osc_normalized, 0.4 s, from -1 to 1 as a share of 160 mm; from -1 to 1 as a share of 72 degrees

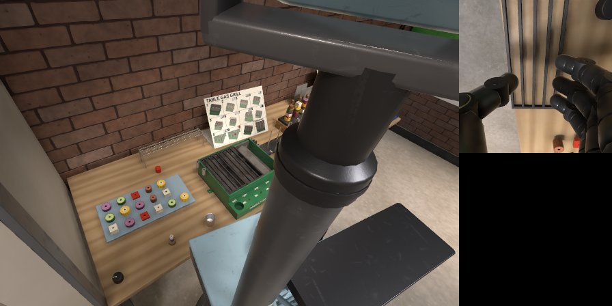R 476 -542 105, 1 0 -100, 99 12 1, 45, tips 0 -35 176, 30 33 178, 0 33 178, -30 33 178. Base. Camera -126 310 947, 63 -37 -68, -43 -90 9

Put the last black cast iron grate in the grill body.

[-0.004, 0.001, -0.034, 0.000, 0.000, 0.000, 0.41, 0.000, 0.000, 0.000, 0.000, 0.000, 0.000, 0.000, 0.000, 0.000, 0.000, 0.000, 0.000, 0.000, 0.000, 0.000]
